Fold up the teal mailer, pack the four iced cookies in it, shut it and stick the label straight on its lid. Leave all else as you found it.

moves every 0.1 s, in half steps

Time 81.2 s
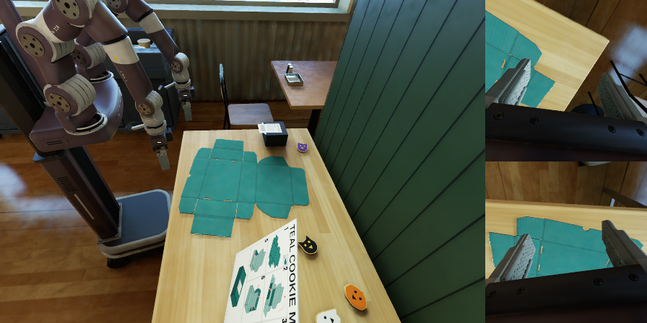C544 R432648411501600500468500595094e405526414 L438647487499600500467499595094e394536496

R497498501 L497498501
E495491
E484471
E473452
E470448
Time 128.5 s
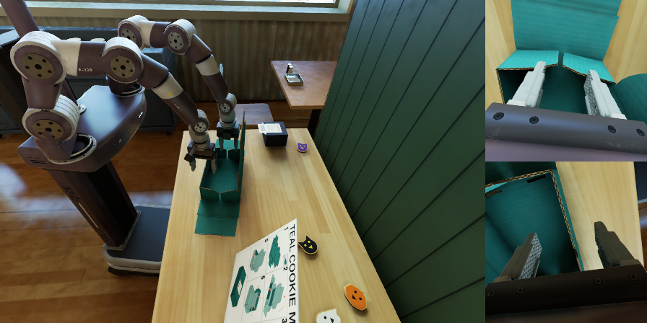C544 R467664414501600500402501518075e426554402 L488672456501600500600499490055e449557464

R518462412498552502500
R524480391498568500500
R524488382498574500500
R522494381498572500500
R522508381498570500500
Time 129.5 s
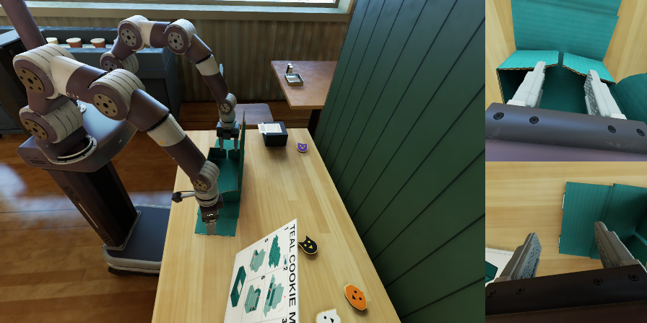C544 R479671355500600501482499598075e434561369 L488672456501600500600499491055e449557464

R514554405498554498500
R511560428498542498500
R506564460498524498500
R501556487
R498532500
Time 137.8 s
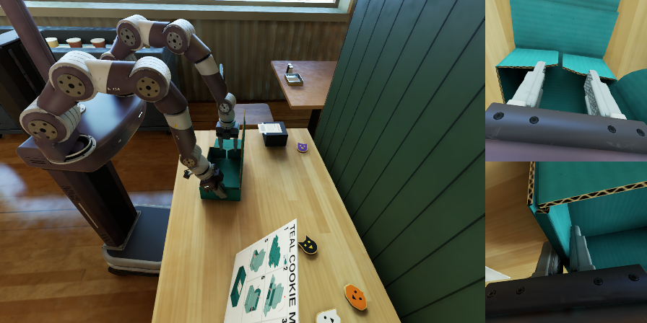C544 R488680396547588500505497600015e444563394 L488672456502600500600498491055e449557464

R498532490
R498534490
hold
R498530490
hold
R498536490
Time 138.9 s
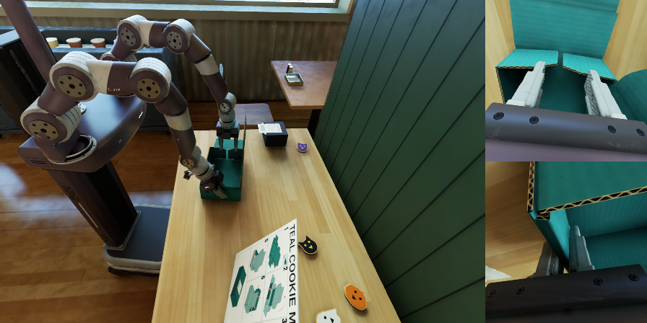C544 R489681396548588499506498600014e444564394 L488672456502600500600498491056e449557464

L498504500
hold
R494502501
R490514500498500502500
R486526501497500505500
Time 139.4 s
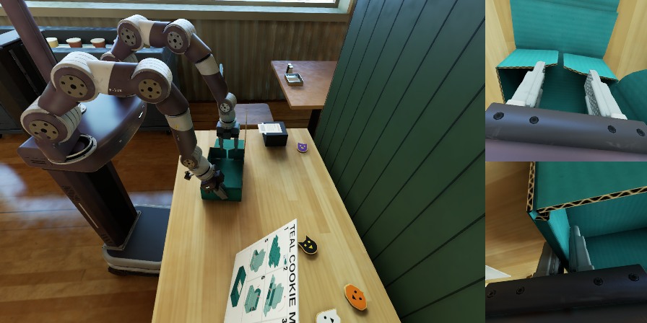C544 R489681395548588499505499600013e444564394 L488672456502600500600498491056e449557464

hold
R484526501
R486532501
R484540501
R484542501
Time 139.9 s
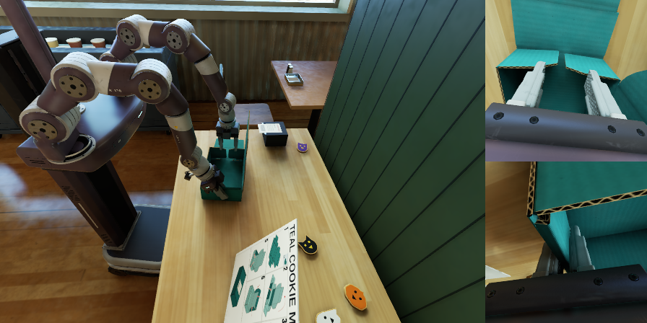C544 R489681396549587498505499600014e444564394 L488672456502600500600498491056e449557464

R486544501
R486542501
R486540501
hold
hold
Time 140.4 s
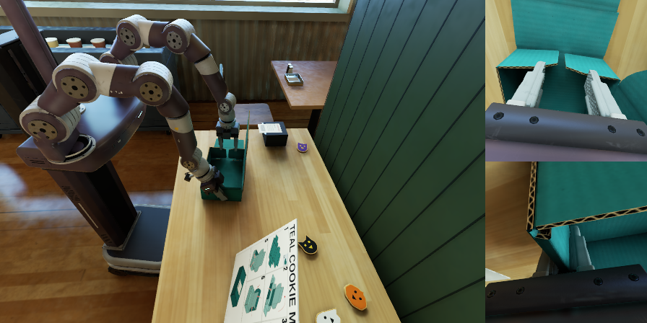C544 R489683396548588498505499600014e445566395 L488672456502600500600498491056e449557464

hold
hold
R487532499499500504510
hold
hold
hold
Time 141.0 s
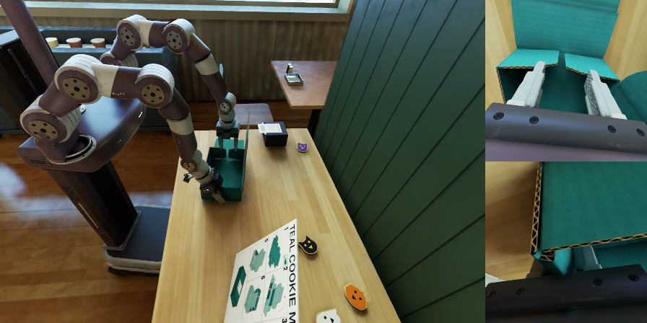C544 R487686395545589498505500600024e445567395 L488672456502600500600498491056e449557464

hold
R502512500499502496490
hold
hold
hold
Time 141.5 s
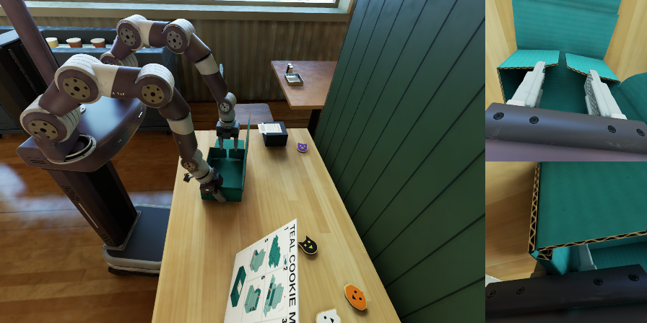C544 R487686396545589498505499600017e445567395 L488672456502600500600498491056e449557464

hold
R502502498499500496492
R502492498
R502490500
R502490500
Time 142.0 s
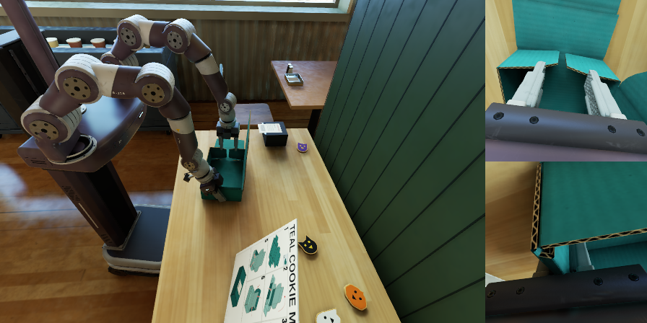C544 R487685395544590497506500600013e445566395 L488672456502600500600498491056e449557464

R502498502499500494500
R502508502
R502514502501498494490
R500516502
R500518502
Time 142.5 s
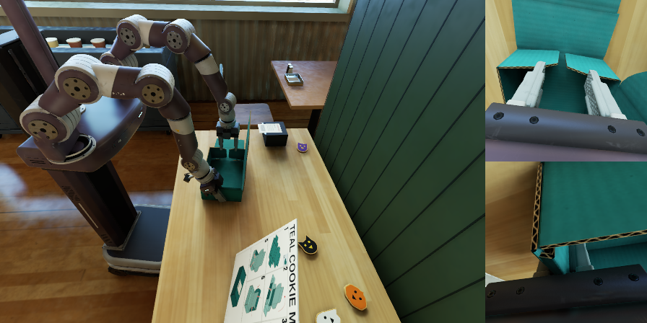C544 R487686395544590497506500600013e445567395 L488672456502600500600498491056e449557464

R500520502
hold
hold
hold
hold
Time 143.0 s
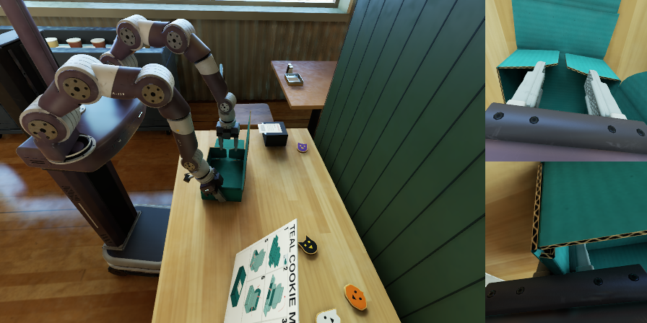C544 R487686395544590497505500600013e445567395 L488672456502600500600498491056e449557464

hold
R500526500501500496510
R500530500
hold
R500528500499500494500
hold
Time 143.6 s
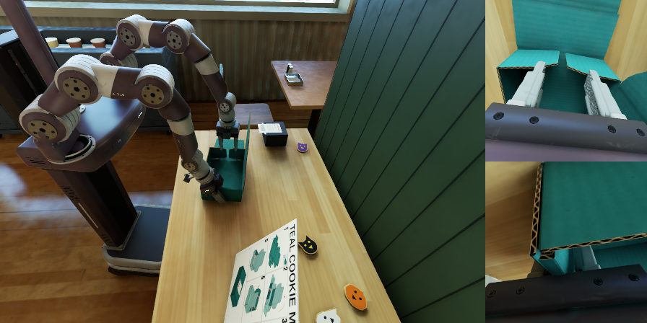C544 R487686395544590498505500600022e445568394 L488672456502600500600498491056e449557464

R500528500499500494492
hold
R502502500500500500500 L502500500
hold
hold
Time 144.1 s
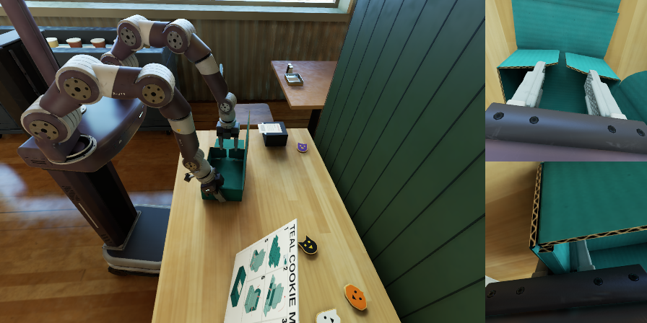C544 R488686396543590498505499600015e445567394 L488672456501600500600499491056e449557464

R498502500 L500500500
R498502500499500496503
R498502500500500498497 L500500500500500500519
R498498500499500494496 L501480506500494500500
R498494500498500490500 L499456515500486500500
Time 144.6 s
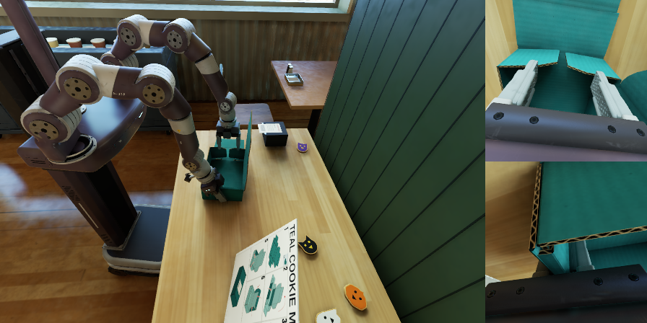C544 R488686396544590498505500600014e445567395 L488671456501600500600499491075e448556464

R498492500498500490500 L499450533500466500500
L498468556500444500500
R498498500 L499484570498430502500
L499488572498428502500
L497496574500426502500
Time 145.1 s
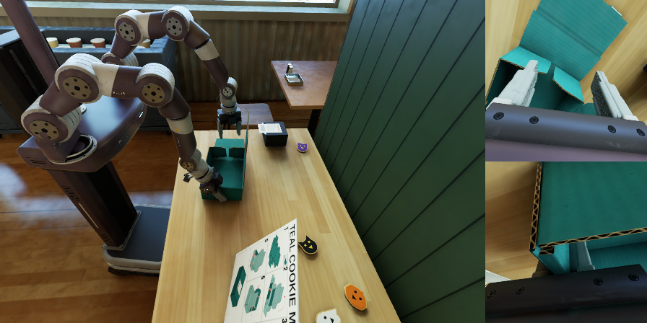C544 R488685396548588497505500600014e445567395 L489662471501600499591500541075e446549474

L498506576500428500500
L499520580500428500500
L500536586500428500500
L499548590500428502500
L499554590502428500500
